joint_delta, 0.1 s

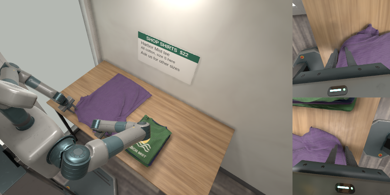R joints 61 14 -116 114 -144 81 25, 407 -5 28, 26 0 -97, -97 0 -26, 31. L joints 63 68 -118 120 -152 48 -9, 408 400 27, 25 0 -97, 97 -1 25, 31. Torso joints 935. Base. Camera 31 -583 1319, 53 33 -78, 57 -82 4

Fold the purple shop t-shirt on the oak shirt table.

R514505514524531510497500 L526513498523544519471500 B500500500
